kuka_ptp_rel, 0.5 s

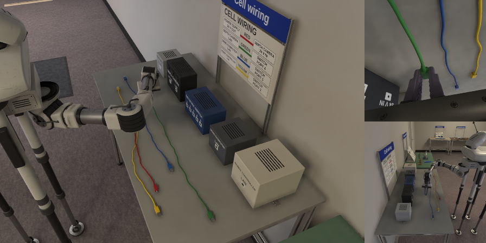R joints 43 98 -94 112 104 -54 -16, 710 213 65, 9 49 -87, -99 16 -1, 14. Torso joints 616. Base. Camera 376 -1055 999, 29 70 -66, 92 -38 0

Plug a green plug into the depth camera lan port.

PTP_REL {A1 -1.16, A2 6.38, A3 -2.78, A4 2.88, A5 -9.74, A6 5.44, A7 28.03}
GRIP(0.0)
